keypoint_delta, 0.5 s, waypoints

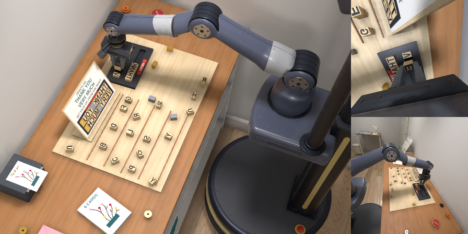R -158 1549 1251, 0 100 0, -95 0 32, 24. Base. Camera 1617, 3 84 55, 100 -4 0

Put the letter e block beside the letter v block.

R509512497474502510492496504 B500500500
